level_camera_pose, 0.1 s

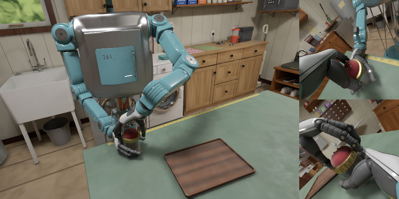R -70 482 550, 98 13 -18, -20 12 -97, 57, tips 15 10 124, 22 93 127, 5 72 124. L -98 431 551, -1 100 2, 100 1 -7, 81, tips 25 -1 124, 22 -99 125, 5 -94 125. Camera 511, -3 44 90, 100 6 0
R483621388598513482480512403057t500500500i500500500m500500500 L475608388499600502600501493081t500500500i500500500m500500500

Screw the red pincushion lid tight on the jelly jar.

R483620387598512482481512403096t500476499i499513498m500524502 L475608388499600502600501493096t492508500i501497500m502492500
